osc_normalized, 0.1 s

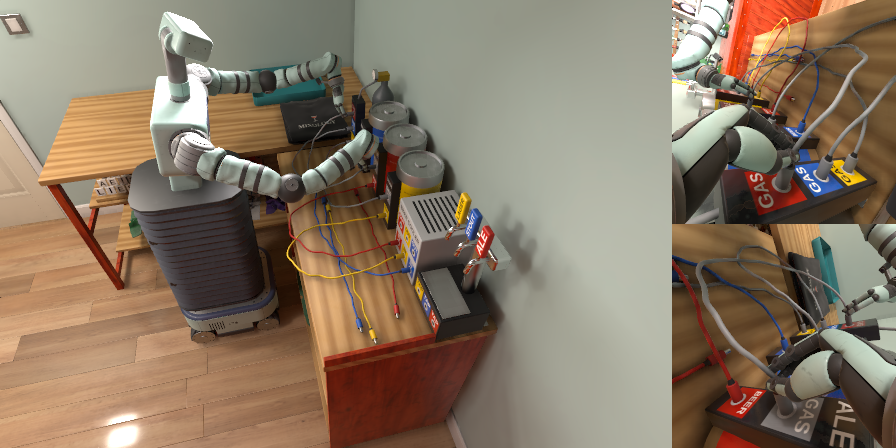R 635 -151 143, 36 1 -93, -22 97 -7, 1, tips 14 32 105, 24 43 106, 7 46 106. L 630 151 189, 36 -1 -93, 21 97 7, 0, tips 15 -37 104, 18 -45 106, 4 -46 105. Base. Camera 264 -1318 1114, 15 67 -72, 97 -23 -1

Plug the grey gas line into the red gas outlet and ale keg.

[-0.029, 0.002, 0.040, 0.000, 0.000, 0.000, 0.51, -0.004, -0.014, 0.004, -0.002, 0.020, -0.002, -0.002, 0.013, -0.003, -0.021, 0.003, 0.034, 0.000, 0.000, 0.000, 0.49, -0.001, 0.020, 0.002, 0.002, -0.020, 0.005, 0.001, -0.015, -0.002, 0.000, 0.000, 0.000]
